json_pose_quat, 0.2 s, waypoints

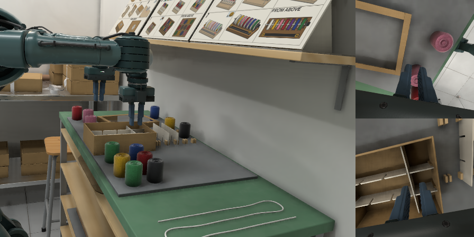R 498 -116 91, 2 0 -100, 99 -17 2, 18. L 481 155 126, -1 0 -100, -100 0 1, 13. Base. Camera -69 -1077 369, 60 77 -22, 80 -60 9
{"right": {"position": [0.498, -0.116, 0.091], "rotation": [0.005, 0.764, 0.645, 0.006], "gripper": 0.018}, "left": {"position": [0.481, 0.155, 0.126], "rotation": [0.003, 0.708, -0.706, -0.005], "gripper": 0.013}, "base": [0.000, 0.000, 0.000]}

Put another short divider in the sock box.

{"right": {"position": [0.538, -0.112, 0.096], "rotation": [0.041, 0.766, 0.641, 0.038], "gripper": 0.035}}
